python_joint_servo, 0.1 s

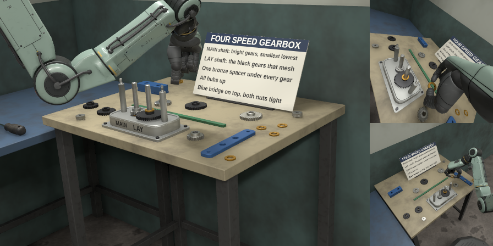R joints 31 15 107 38 -106 -47, 544 -123 144, -7 10 -99, 83 56 0, 11, tips 22 35 129, 24 76 131, 8 54 76, -13 52 67. Torso joints 690. Base. Camera -426 -1104 494, 67 67 -32, 69 -72 -6
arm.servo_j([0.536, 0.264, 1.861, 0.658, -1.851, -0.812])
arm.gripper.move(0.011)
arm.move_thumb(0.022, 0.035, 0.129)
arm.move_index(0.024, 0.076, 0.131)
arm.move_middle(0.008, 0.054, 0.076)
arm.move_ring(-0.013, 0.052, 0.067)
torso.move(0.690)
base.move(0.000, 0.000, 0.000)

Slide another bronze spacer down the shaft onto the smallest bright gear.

arm.servo_j([0.451, 0.220, 1.984, 0.654, -1.880, -0.696])
arm.gripper.move(0.000)
arm.move_thumb(0.023, 0.038, 0.127)
arm.move_index(0.025, 0.072, 0.129)
